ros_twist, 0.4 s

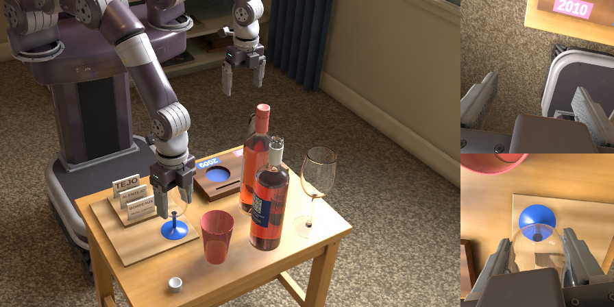R 549 -59 582, 4 0 -100, 26 -97 1, 64. L 280 302 658, 0 0 -100, 0 -100 0, 94. Base. Camera 1357 -473 1416, -66 46 -60, 54 84 5

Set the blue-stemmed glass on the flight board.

right_twist: {linear: {x: -0.024, y: 0.053, z: 0.063}, angular: {x: 0.00, y: 0.00, z: 0.18}}
right_gripper: {position: 0.060}
left_twist: {linear: {x: 0.000, y: 0.000, z: 0.000}, angular: {x: 0.00, y: 0.00, z: 0.00}}
left_gripper: {position: 0.094}
cmd_vel: {linear: {x: 0.000, y: 0.000}, angular: {z: 0.000}}
